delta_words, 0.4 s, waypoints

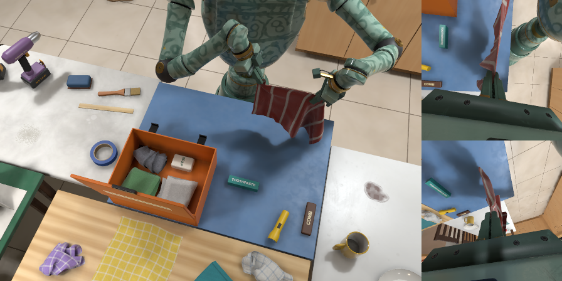R 154 1059 818, 47 85 -21, 46 -3 89, 2. L 338 1073 739, -36 92 16, 42 1 91, 2. Base. Camera 1368, -2 88 48, 100 2 0

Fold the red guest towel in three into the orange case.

R right 18 down 36 away 18 tipaway 3 cw 4 close 2 L right 17 down 35 away 18 tipright 1 open 2 B500500500
